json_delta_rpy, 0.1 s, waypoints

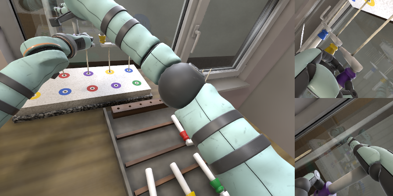R 844 -51 215, 46 -6 -88, 86 26 44, 25, tips 46 87 63, 22 121 81, 3 129 86. L 829 -54 195, 99 12 -1, -12 99 -1, 9, tips 15 -23 90, 15 -53 92, 5 -37 53. Base. Head -26 20. Camera 281 -40 384, 65 -41 -64, -40 -90 17

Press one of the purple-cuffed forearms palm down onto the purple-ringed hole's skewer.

{"right": {"position": {"x": 6.3, "y": -2.9, "z": -19.8}, "rotation": {"roll": -0.2, "pitch": -0.1, "yaw": 0.1}, "grip": 0.30, "thumb": {"thumb_x": 0.5, "thumb_y": -0.2, "thumb_z": 0.2}, "index": {"index_x": -0.1, "index_y": -0.3, "index_z": 0.6}, "middle": {"middle_x": 0.1, "middle_y": -0.4, "middle_z": 0.6}}, "left": {"position": {"x": 2.7, "y": 0.2, "z": 0.1}, "rotation": {"roll": 0.1, "pitch": 0.2, "yaw": 0.0}, "grip": 0.00, "thumb": {"thumb_x": -1.9, "thumb_y": -5.7, "thumb_z": -2.9}, "index": {"index_x": 1.5, "index_y": 10.0, "index_z": -4.9}, "middle": {"middle_x": 0.0, "middle_y": 0.0, "middle_z": -0.1}}, "base": {"forward": 0.0, "left": 0.1, "turn_left": 0.0}, "head": {"pan": 0.3, "tilt": 0.1}}
